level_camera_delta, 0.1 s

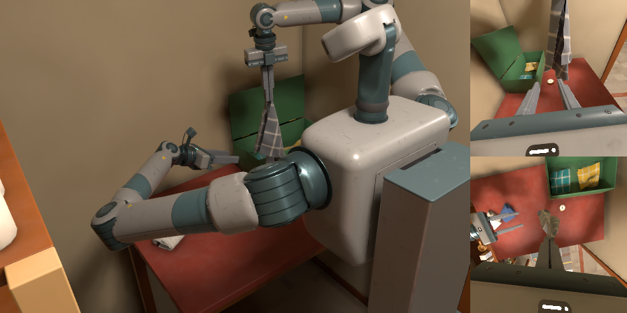R 73 523 1278, 3 100 2, 97 -3 24, 2. L -71 734 1261, 74 40 55, 61 -3 -79, 47. Base. Camera 980, -4 50 86, 100 7 0

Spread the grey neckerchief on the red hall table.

R502499497500513500501 L505506506507501493500 B500500500
